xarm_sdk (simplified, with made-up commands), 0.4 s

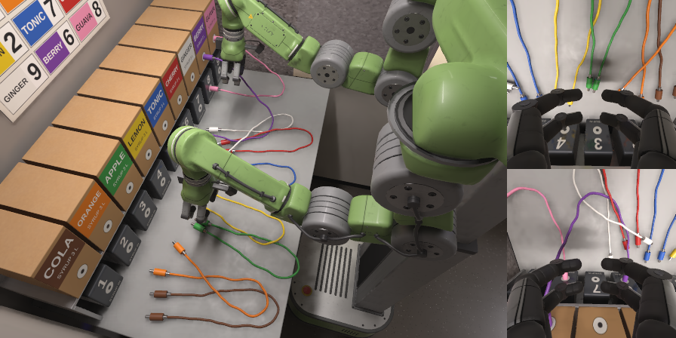R 530 -258 1047, 8 3 -100, -10 99 2, 24, tips 18 -20 130, 18 20 130, -18 20 130, -18 -20 130. L 480 179 998, 10 0 -99, 0 100 0, 24, tips 18 20 131, 18 -20 131, -18 -20 131, -18 20 131. Base. Camera 221 503 1721, 19 -53 -83, -96 -27 -4
right.set_servo_cartesian([530.3, -258.3, 1047.0, 178.7, 4.7, -174.2])
right.set_gripper_position(165)
right.move_thumb(18.3, -19.9, 130.4)
right.move_index(18.4, 20.5, 130.1)
right.move_middle(-18.4, 20.0, 130.3)
right.move_ring(-18.4, -20.1, 130.3)
left.set_servo_cartesian([479.6, 179.5, 997.8, -179.8, 5.9, 179.8])
left.set_gripper_position(163)
left.move_thumb(18.4, 20.3, 130.8)
left.move_index(18.4, -19.9, 130.8)
left.move_middle(-18.4, -19.9, 130.8)
left.move_ring(-18.4, 20.0, 130.8)
base.move(0.0, 0.0, 0.0)

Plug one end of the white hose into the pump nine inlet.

right.set_servo_cartesian([528.0, -215.8, 964.1, 177.2, 5.8, -171.1])
right.set_gripper_position(166)
right.move_thumb(18.3, -19.7, 130.3)
right.move_index(18.4, 20.4, 130.2)
right.move_middle(-18.4, 19.8, 130.4)
right.move_ring(-18.4, -19.9, 130.2)
left.set_servo_cartesian([479.9, 179.9, 997.6, -179.8, 5.9, 179.8])
left.set_gripper_position(162)
left.move_thumb(18.4, 20.6, 130.7)
left.move_index(18.4, -19.4, 130.3)
left.move_middle(-18.4, -19.4, 130.3)
left.move_ring(-18.4, 19.6, 130.3)
base.move(0.1, 0.0, 0.0)
